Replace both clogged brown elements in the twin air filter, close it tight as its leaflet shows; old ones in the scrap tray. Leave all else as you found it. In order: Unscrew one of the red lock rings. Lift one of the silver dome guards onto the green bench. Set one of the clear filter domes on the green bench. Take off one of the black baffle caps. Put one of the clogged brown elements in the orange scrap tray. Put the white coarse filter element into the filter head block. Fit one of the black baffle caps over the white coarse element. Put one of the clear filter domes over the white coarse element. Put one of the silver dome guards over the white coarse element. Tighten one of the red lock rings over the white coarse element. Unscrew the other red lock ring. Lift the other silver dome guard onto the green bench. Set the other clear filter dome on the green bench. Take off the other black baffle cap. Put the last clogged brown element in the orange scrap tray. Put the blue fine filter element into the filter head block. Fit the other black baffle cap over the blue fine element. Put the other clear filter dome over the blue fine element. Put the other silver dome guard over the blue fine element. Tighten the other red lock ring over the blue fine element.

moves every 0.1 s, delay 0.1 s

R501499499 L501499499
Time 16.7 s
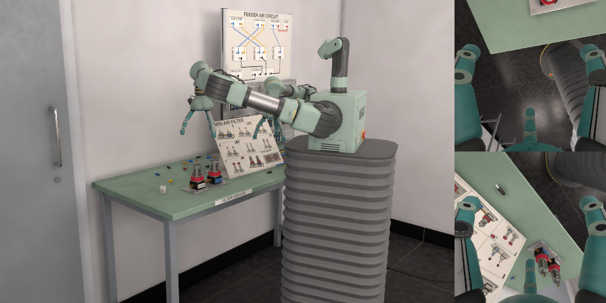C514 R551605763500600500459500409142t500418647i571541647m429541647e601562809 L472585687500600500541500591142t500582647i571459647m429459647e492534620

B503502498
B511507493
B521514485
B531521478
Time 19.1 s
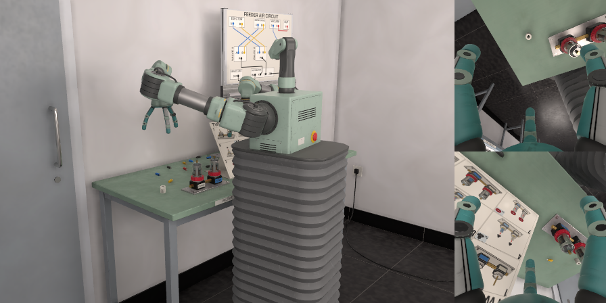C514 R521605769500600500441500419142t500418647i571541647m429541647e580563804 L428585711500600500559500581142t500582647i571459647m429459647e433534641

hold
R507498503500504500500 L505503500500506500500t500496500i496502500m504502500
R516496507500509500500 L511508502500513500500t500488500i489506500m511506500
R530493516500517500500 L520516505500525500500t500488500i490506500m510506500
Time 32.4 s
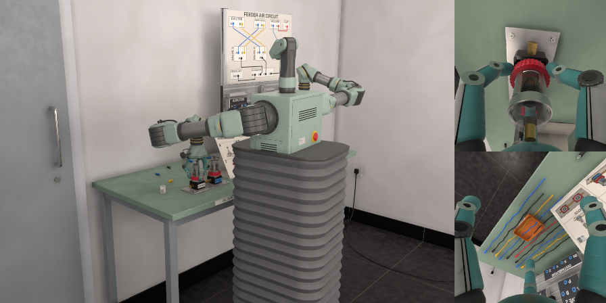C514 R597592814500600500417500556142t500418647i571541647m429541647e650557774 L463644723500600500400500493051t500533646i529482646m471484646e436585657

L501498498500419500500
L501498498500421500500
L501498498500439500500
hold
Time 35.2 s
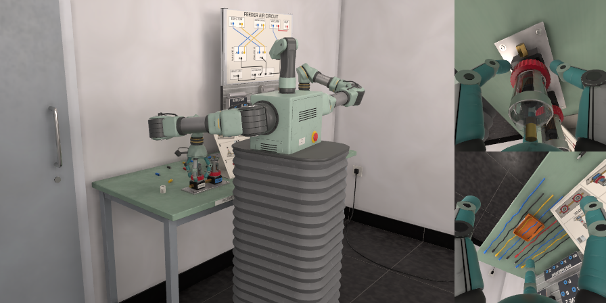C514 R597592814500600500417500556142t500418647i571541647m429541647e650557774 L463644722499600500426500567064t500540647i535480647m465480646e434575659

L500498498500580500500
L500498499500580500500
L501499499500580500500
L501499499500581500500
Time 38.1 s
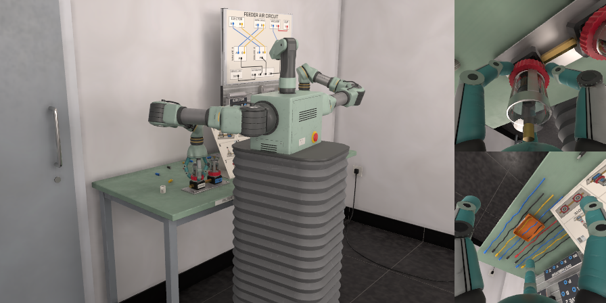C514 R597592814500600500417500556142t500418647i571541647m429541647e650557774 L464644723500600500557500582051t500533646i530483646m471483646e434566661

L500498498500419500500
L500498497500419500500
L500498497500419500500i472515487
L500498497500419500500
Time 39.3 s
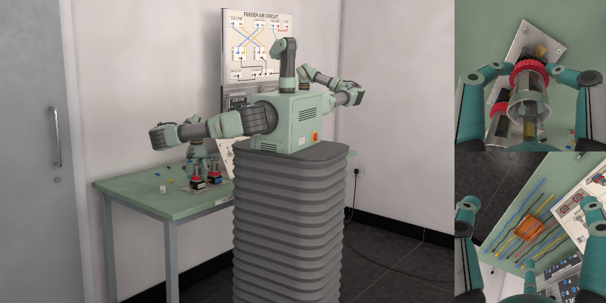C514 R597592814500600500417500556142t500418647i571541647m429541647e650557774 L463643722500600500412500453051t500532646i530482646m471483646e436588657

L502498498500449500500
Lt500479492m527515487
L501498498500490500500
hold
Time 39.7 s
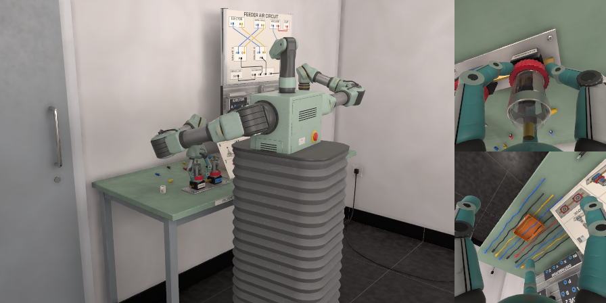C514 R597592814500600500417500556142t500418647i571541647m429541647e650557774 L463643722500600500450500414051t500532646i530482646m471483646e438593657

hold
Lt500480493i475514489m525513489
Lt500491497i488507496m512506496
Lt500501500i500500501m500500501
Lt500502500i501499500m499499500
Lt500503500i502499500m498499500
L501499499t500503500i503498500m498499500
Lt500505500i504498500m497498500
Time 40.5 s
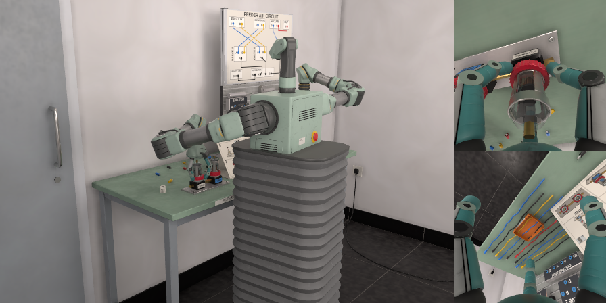C514 R597592814500600500417500556142t500418647i571541647m429541647e650557774 L463643722500600500451500413057t500536646i532481646m467481646e438593657

Li502499500m497498500
Li501500500m498499500
Li501500500
hold
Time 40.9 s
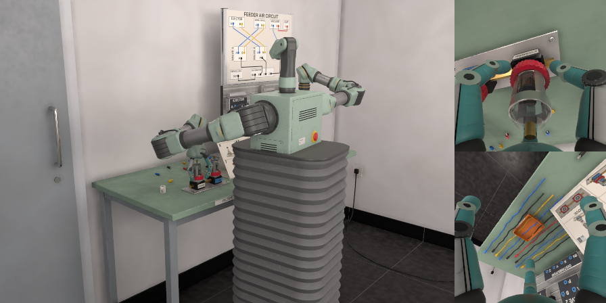C514 R597592814500600500417500556142t500418647i571541647m429541647e650557774 L463643722500600500451500413064t500540646i534480646m465480647e438593657

L500499499500517500500e496487501
L500499499500541500500
L500498499500563500500
L500498498500575500500
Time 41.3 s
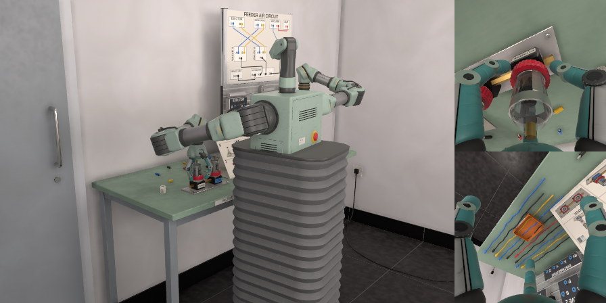C514 R597592814500600500417500556142t500418647i571541647m429541647e650557774 L463643722500600500431499427065t500540646i535480646m465480647e437590657

L500498498500579500500
L500499498500580500500
L500499498500580500500
L500499498500581500500
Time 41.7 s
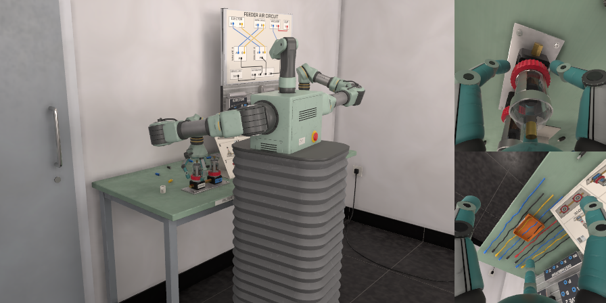C514 R597592814500600500417500556142t500418647i571541647m429541647e650557774 L463643722499600500401499516065t500540646i535480646m465480647e435579658

L500498499500581499500
L500498499500581500500
L500498499500580500500
L501499499500580500500
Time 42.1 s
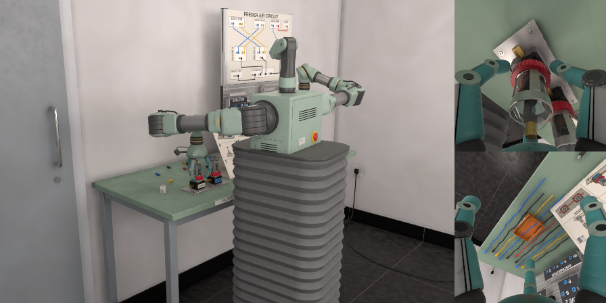C514 R597592814500600500417500556142t500418647i571541647m429541647e650557774 L463643722500600500450500587065t500540646i535480646m465480647e434571659

L501499498500580500500
L500499499500581500500
L500498499500580500500
L500498499500579500500e502488505
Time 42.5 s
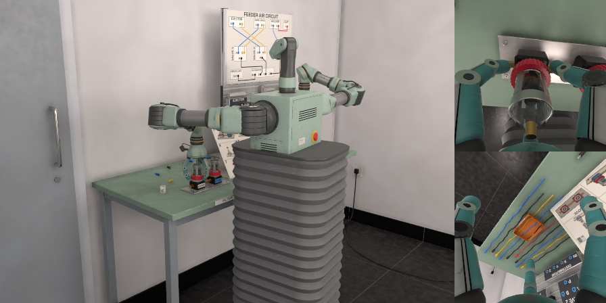C514 R597592814500600500417500556142t500418647i571541647m429541647e650557774 L463643722500600500525500597065t500540646i535480646m465480647e434566661

L500498498500578500500
L500499498500579500500
L500499498500580500500
L501499499500580500500
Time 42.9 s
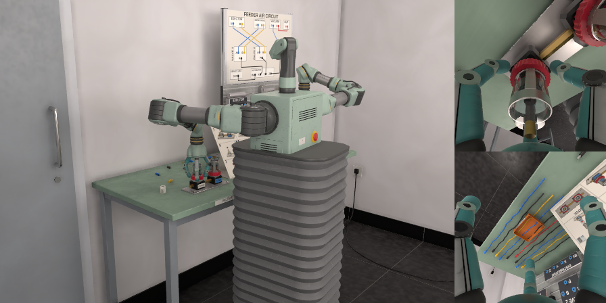C514 R597592814500600500417500556142t500418647i571541647m429541647e650557774 L463643722500600500590500544065t500540646i535480646m465480647e435561662

L501499499500580500500
L500498499500580500500m501500500
L500499499500566500500t500496500i496503500m504502500
L500498499500542500500
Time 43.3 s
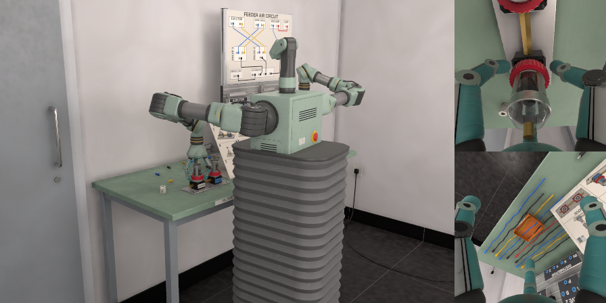C514 R597592814500600500417500556142t500418647i571541647m429541647e650557774 L463643722500600500587500450063t500539646i534480646m466480647e436555664

L500499498t500496500i496502500m504502500
Lt500496500i496502500m504502500
Lt500496500i500500501m504502500
Lt500499500i499501500m501501500
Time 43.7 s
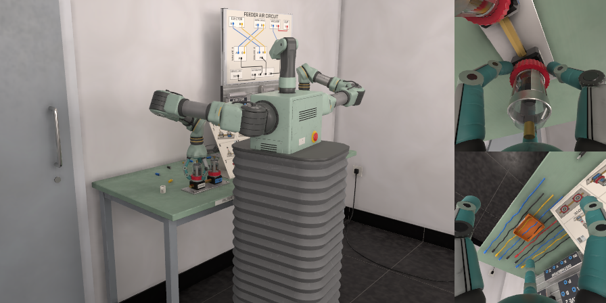C514 R597592814500600500417500556142t500418647i571541647m429541647e650557774 L463643722500600500577500436054t500534646i531482647m470483646e437554664

Lt500489496i484510494m515509494
Lt500478492i470517486m528516487
Lt500473488i465520480m534519481
Lt500474489i467520482m532518482
L501498499500486500500m531518483
L501498499500464500500t500475490i468519483m531517484
L501498499500443500500t500476490m530517484
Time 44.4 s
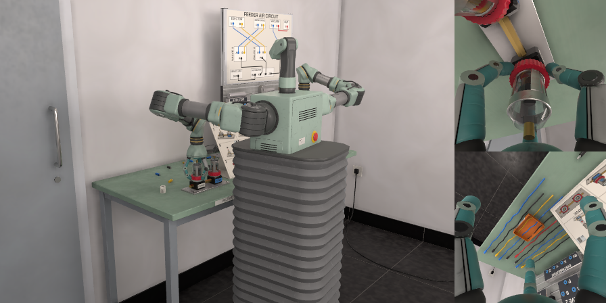C514 R597592814500600500417500556142t500418647i571541647m429541647e650557774 L463643722500600500581500441051t500533646i530483646m472483646e436555664

L500498499500431500500
L500498499501427500500e496517494
L500498499501426500500t500476491i469518484m530517485
L500498499501426500500
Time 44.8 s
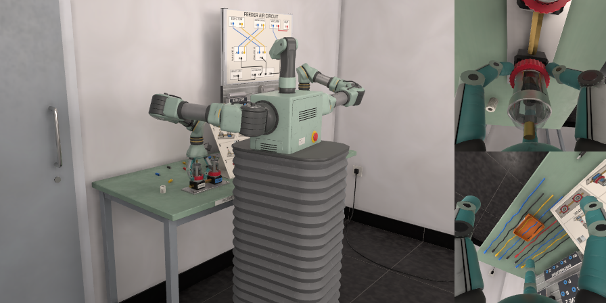C514 R597592814500600500417500556142t500418647i571541647m429541647e650557774 L463643722500600500600500500051t500533646i530483646m472484646e436558663

L500498499500426500500
L500498498500425500500
L500498498500425500500
L500498498500425500500m529517485
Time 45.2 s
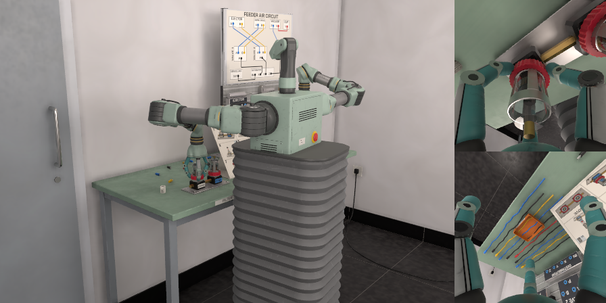C514 R597592814500600500417500556142t500418647i571541647m429541647e650557774 L463643722500600500561500580051t500533646i530483646m472484646e434565661

L500498498500426500500
L500498498500426500500m529516485
L500498498500426500500i470518484e501523498
L500498498500425500500
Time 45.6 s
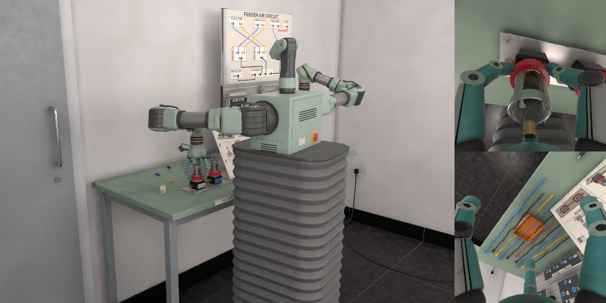C514 R597592814500600500417500556142t500418647i571541647m429541647e650557774 L463643723500600500484500599051t500533646i530483646m471484646e434571660

L500498498500425500500
L500498498500425500500
L500498497500426500500
L500498497500426500500
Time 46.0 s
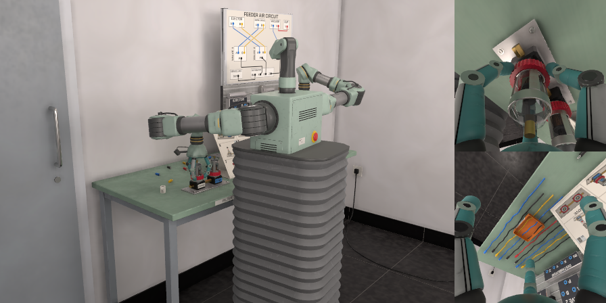C514 R597592814500600500417500556142t500418647i571541647m429541647e650557774 L463643723500600500417500555051t500533646i530483646m471484646e434578658

L500498497500426500500
L501497497500425500500
L501496497500425500500
L501495498500440500500
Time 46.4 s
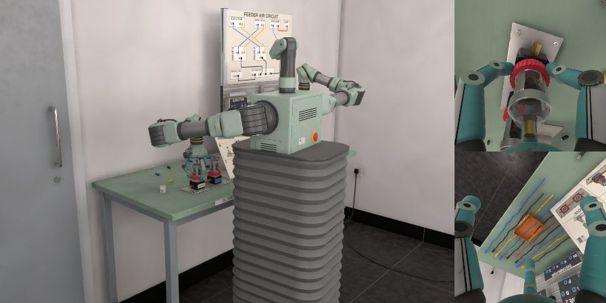C514 R597592815500600500417500556142t500418647i571541647m429541647e650557774 L463643723500600500403500477051t500533646i529483646m471484646e436585657

L501495498500462500500
L501497498
hold
hold
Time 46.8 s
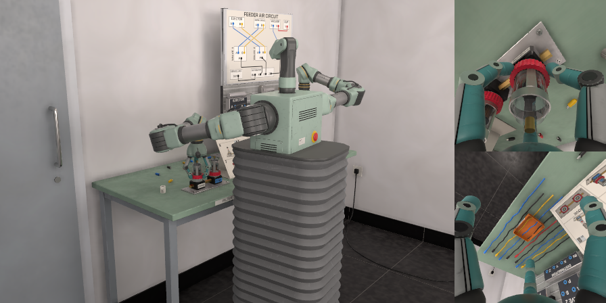C514 R597592814500600500417500556142t500418647i571541647m429541647e650557774 L463642722500600500421500439051t500533646i530482646m471484646e436587657

hold
L500500499500495500500
L501501499500490500500
L501501498500483500500
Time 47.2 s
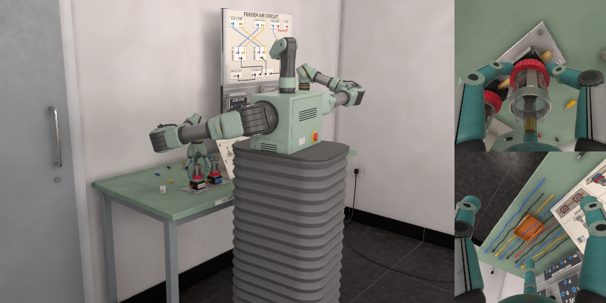C514 R597592814500600500417500556142t500418647i571541647m429541647e650557774 L463642722500600500423500436051t500533646i530482646m471484646e436588657

L501501499500480500500t500482494i477515490m523512491e501502501
L500500498500484500500t500494499i492505498m508504498
Lt500501500i500499500m499500500
Lt500502500i502499500m499499500
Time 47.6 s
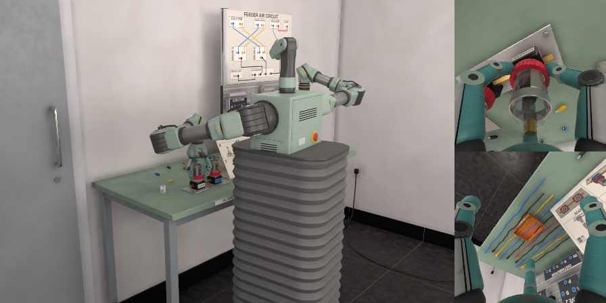C514 R597592814500600500417500556142t500418647i571541647m429541647e650557774 L463643722500600500437499423053t500534646i530482646m470483646e437588658

Lt500503500i503499500m498499500
Lt500504500i503499500m498498500
Lt500504500i503498500m496497500
L500499499t500503500
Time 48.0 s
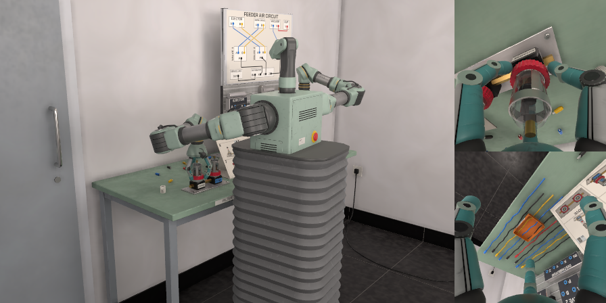C514 R597592814500600500417500556142t500418647i571541647m429541647e650557774 L463643722500600499438499422060t500538646i533481646m467481646e436588657

Lt500502500i502499500
hold
L501498499501502500500
L501494499501512500500
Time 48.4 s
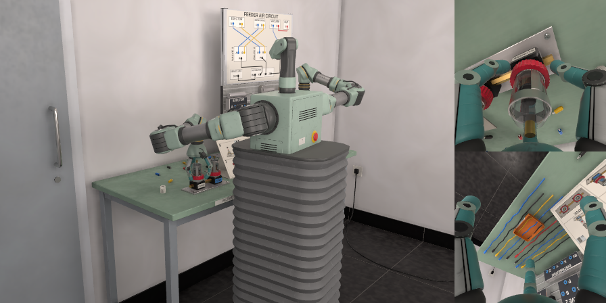C514 R597592814500600500417500556142t500418647i571541647m429541647e650557774 L463643722500600500438499422065t500541646i535479646m465480646e437588657

L500490499500525500500
L500483499500542500500
L500479498500556500500t500496500i497502500m503502500
L500474498500566500500i496503500m504502500
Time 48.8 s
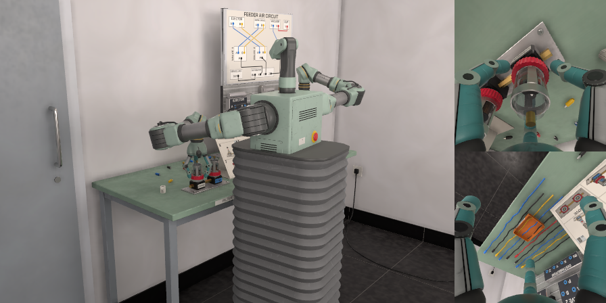C514 R597592814500600500417500556142t500418647i571541647m429541647e650557774 L463639722500600500413500450064t500540646i535480646m465480646e435582658

L500474498500569500500t500496500m504502500
L501476498500562500500t500496500i496502500m504502500
L501481499500550500500t500494499i493504498m507504498
L501488499500532500500t500498500i498501500m502502500
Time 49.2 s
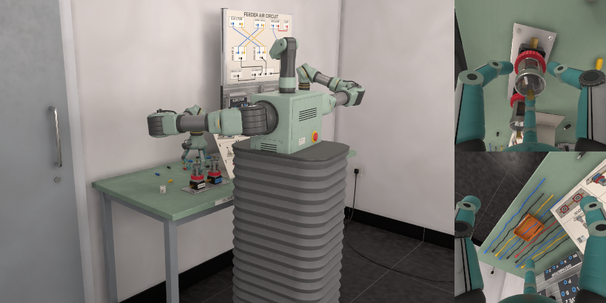C514 R597592814500600500417500556142t500418647i571541647m429541647e650557774 L463632722500600500401500511054t500535646i531482646m469482646e434573658

L500493499t500496501i497502501m503502501
Lt500497501i498501501m502501501
Lt500496500i497502500m504502500
Lt500495500i496503500m505503500
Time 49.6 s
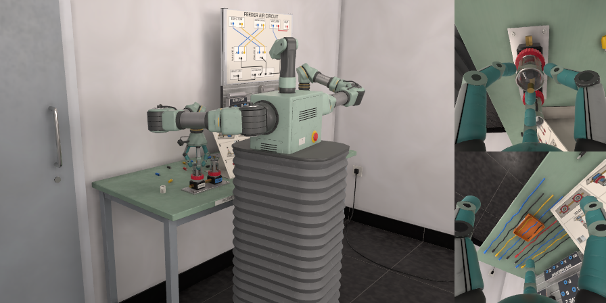C514 R597592814500600500417500556142t500418647i571541647m429541647e650557774 L463630722500600500405500531045t500530647i527485647m473485647e434569658

Lt500495500i496502500
Lt500495500i496502500m504502500
Lt500493497i491505496m510506496
Lt500482492i478513488m523513488
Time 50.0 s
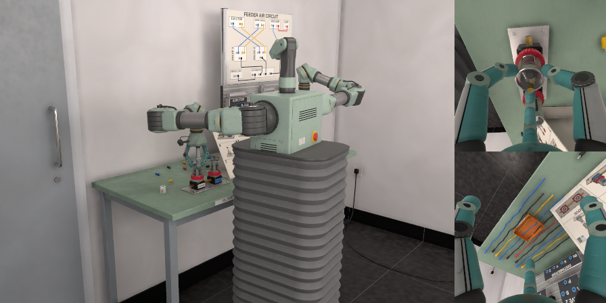C514 R597592814500600500417500556142t500418647i571541647m429541647e650557774 L463630722500600500405500531038t500526647i524486647m476486647e433568658

Lt500473485i467519478m534519477
Lt500473485i467519478m534519477
hold
Lt500475487
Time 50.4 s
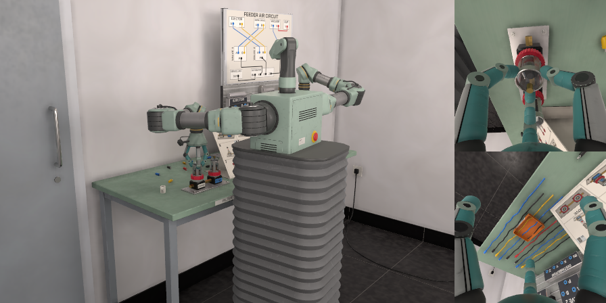C514 R597592814500600500417500556142t500418647i571541647m429541647e650557774 L463630722500600500405500531035t500524645i522486645m478487646e433569658

Li468520478
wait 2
R495500494500497500500t500508500i493496500m507496500 L501494498500494500500
R487501489500493500500t500512500i490494500m510494500 L501489498500488500500
R475503481500486500500t500511500i490494500m510495500 L500483498500483500500
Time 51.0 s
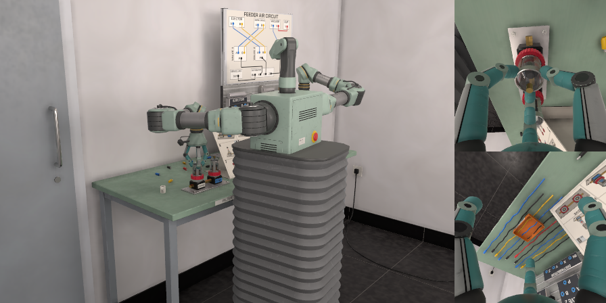C514 R596592813500600500416500554132t500426647i564537647m436537647e650557775 L463629722500600500404500527035t500524645i522486646m478487646e433568658

R464504473500480500500t500508499i491495499m509495499 L500479498500483500500
R451506464500472500500t500506500i491495500m509495500 L500471499500487500500
R440508457500467500500t500505500i491495500m509494500 L500463499
R433510452500462500500t500506500i490494500m510494500 L500456499
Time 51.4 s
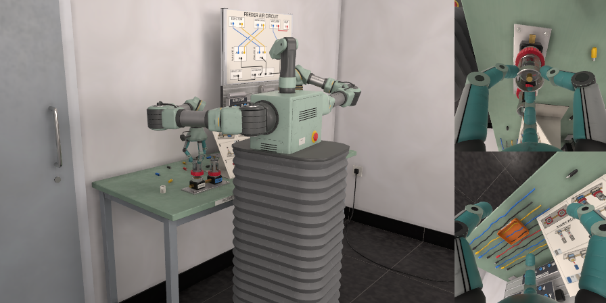C514 R584594806500600500406500535111t500434647i554531647m446532647e646558778 L463623722500600500401500512035t500524645i522486645m478487646e433566658

R430511449500460500500t500507500i490494500m510494500 L500453498
R429511447500459501500t500508500i490494500m510494500 L500451497
R428510447499459501500t500508500i490494500m510494500e423512542 L497454493e502477499
R428510447499460501500t500508500i490494500m510494500 L489475479e495485481
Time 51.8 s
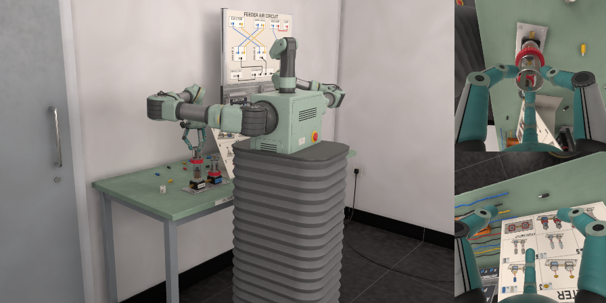C514 R559599788500600500401500486084t500444647i541524647m459524647e625562794 L463606722500600500401500511035t500524645i522486645m478487646e434554658

R428510447499460500500t500508500i490494500m511494500 L480500463e488504464
R427510446500459500500t500508500i495497500m505498500 L472522451e484514449
R427510445500459500500t500511500i495497500m505497500 L469532446
R427510446500459501500t500512500 L468536445
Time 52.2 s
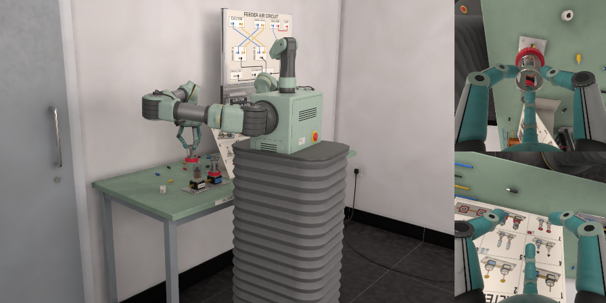C514 R535602772501600500417501444064t500455647i533519647m468519647e593565803 L455609710500600500401500511035t500524645i522486645m478487646e429557644

R428511447500459501500t500501500 L469536445
R428511448500459501500t500503499i492496498m507496498 L470536445
R429511447499459501500t500504500i499500500m501500500 L470536446
R428511447499459501500t500506499i496498499m504498499 L470537446
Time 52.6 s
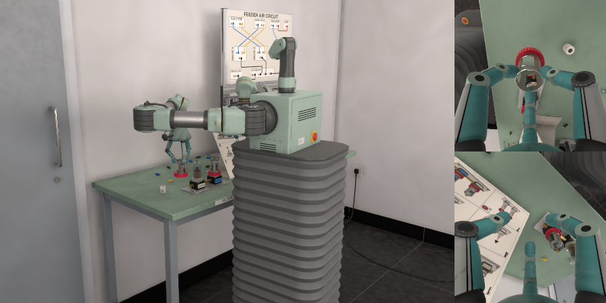C514 R512606756501600500450501413051t500462646i527516646m473516646e561566801 L445621693500600500401500511035t500524645i522486645m478487646e427564624

R428511447500459501500t500510498i492495497m509495497 L472538449
R428511448500460501500t500502500i502501500m498501500 L480541462
R428511448500460501500 L488543478
R430511449500460501500 L496538491
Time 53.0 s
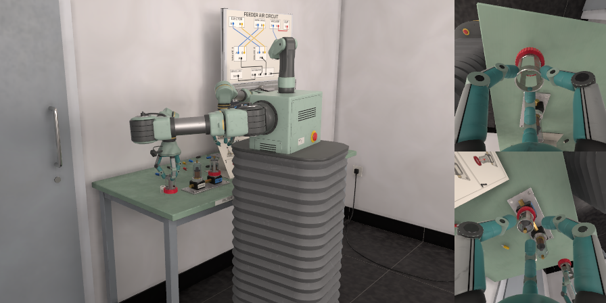C514 R488610739501600500493500400047t500467646i527515646m473515646e534565790 L437635679500600500401500511035t500524645i522486645m478487646e429570610

R432511452500461501500 L499530498
R441514458500466501500 L501521500
R452517466500472501500 L502515500
R470520478500482501500 L502509500
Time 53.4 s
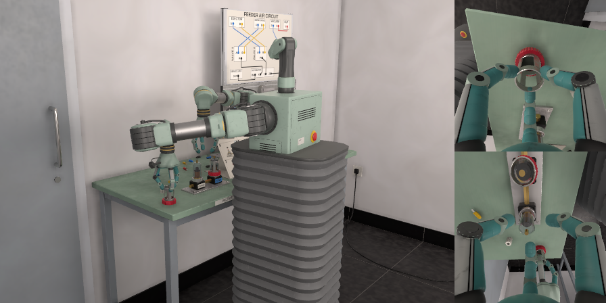C514 R468615725501600500532500405051t500466646i529517646m471517646e516563775 L437644679500600500401500511035t500524645i522486645m478487646e429575609

R484520488500490501500 L502504500
R495515496 Li468521479m534519477
hold
hold
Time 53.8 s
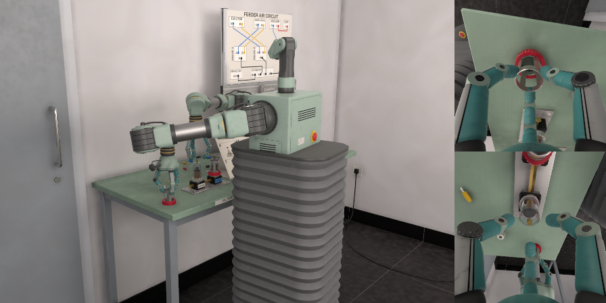C514 R463620722500600501540500408051t500466646i529517646m471517646e513565771 L437645679500600500401500511035t500524645i523486646m478486646e429576609

hold
hold
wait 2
R502499501 L502499501
R503499502 L503498502
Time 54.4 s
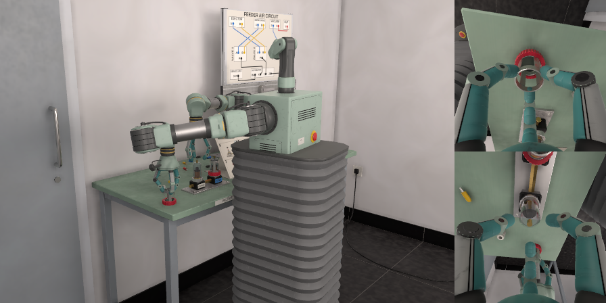C514 R463621722500600500540500408051t500466646i529517646m471517646e513566771 L437645678500600500401500511035t500524645i523487646m478486646e429576609

R503499502
hold
hold
Li467520478
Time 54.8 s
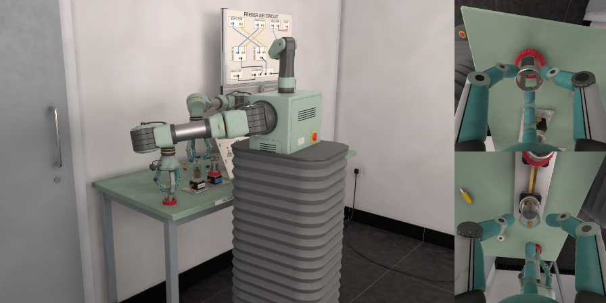C514 R463621722500600500540500408051t500466646i529517646m471517646e513566772 L437645679500600500401500511035t500524645i523487646m478486646e429576610

hold
L501499500t500478489i470518481m531518480
R501504500 Lt500490496i485509494m515509493
R501511501 Lt500501500i500500501m500500501
R501521501 Lt500501500i501499500m499499500
R501530501e501527498 Lt500502500i502499500m498498500
R501536500e502530498 Lt500503499i503498499m498498499
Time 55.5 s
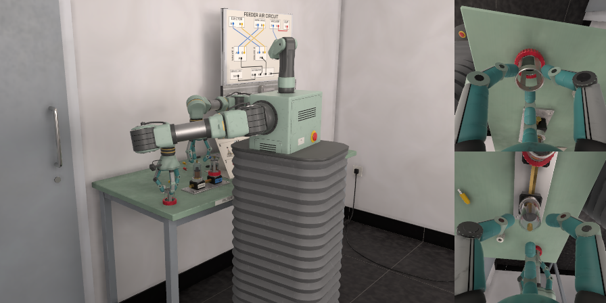C514 R463625722500600501540500408051t500466646i529517646m471517646e513570772 L437645679500600500401500511040t500527646i525486646m476485647e429576610

R502539500 Lt500502500i501499500m499499500
R502535500 L502494500t500508500i506497500m494497500
R502530500 L502487500t500507501m494497501
R501520500 L502481500t500506501
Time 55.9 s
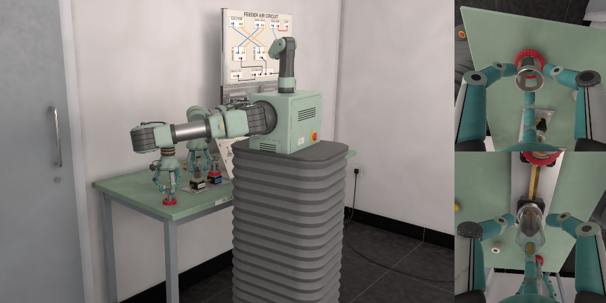C514 R463637722500600500540500408051t500466646i529517646m471517646e514579771 L437645679500600500401500511049t500533646i528484646m472483646e429576610

L501479500m497499500
L501483500
R502500500
Li501499500
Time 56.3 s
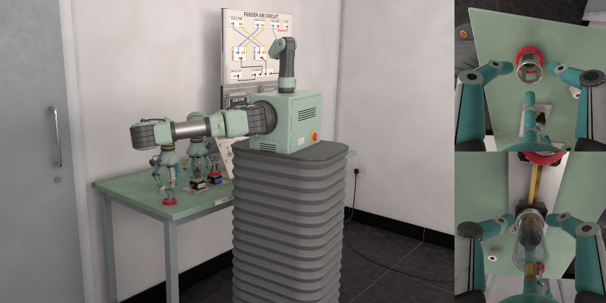C514 R463641722500600500540500408051t500466646i529517646m471517646e514581771 L437639679500600500401500511056t500536647i531482646m469482647e429573609

Rt500501500i499500500m501500500
Rt500504500i496498500m503498500
hold
Rt500504500i497498500m503498500
